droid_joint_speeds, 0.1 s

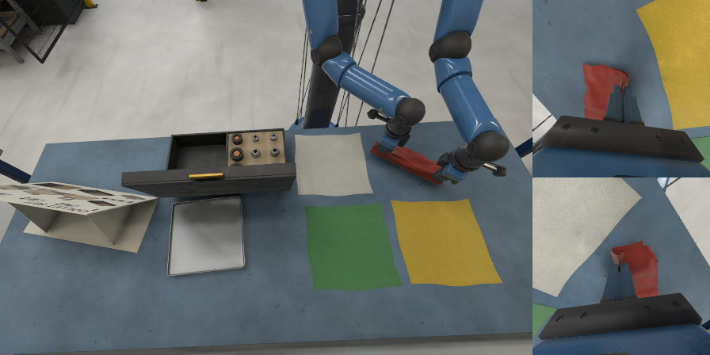R joints -33 18 77 10 -98 -16, 440 65 55, -14 12 -98, -75 63 18, 3. L joints -3 28 61 -6 -98 -127, 567 215 55, -15 12 -98, 76 -62 -19, 6. Torso joints 802. Base. Camera 896 -363 788, -46 0 -89, 8 100 -4

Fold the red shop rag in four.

[0.17, 0.11, -0.40, 0.12, 0.21, -0.21, 0.95, -0.12, 0.35, -0.83, -0.10, 0.34, 0.13, 0.96, 0.000, 0.000, 0.000, 0.00]
